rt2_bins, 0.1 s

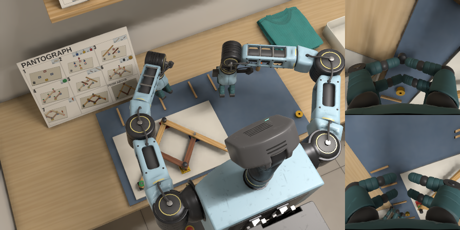R 473 -147 960, 0 0 -100, -94 34 0, 18, tips 19 -17 109, 19 17 109, -19 17 109, -19 -17 109. L 607 77 865, 0 1 -100, -91 -41 0, 7, tips 19 11 109, 19 -12 109, -19 -6 107, -19 6 107. Base. Camera -139 309 2242, 41 -16 -90, -39 -92 -1

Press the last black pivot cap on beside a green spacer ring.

0 128 128 137 128 128 128 214 128 128 128 128 128 128 128 128 128 128 128 128 128 128 137 128 128 128 255 128 128 128 128 128 128 128 128 128 128 128 128 128 128 128
